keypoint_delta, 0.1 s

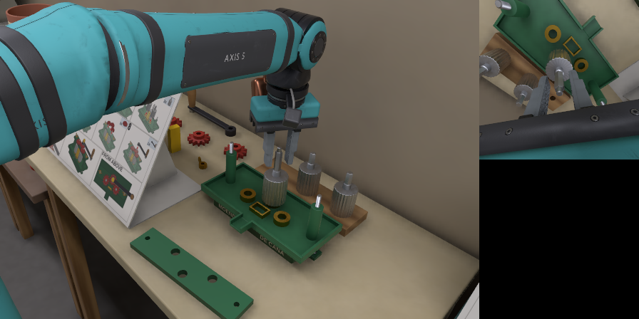R 90 438 637, -1 100 0, -97 -1 -24, 30. Base. Camera 591, 2 57 82, 100 -4 0

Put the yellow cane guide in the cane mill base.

R500480501499500499499500499
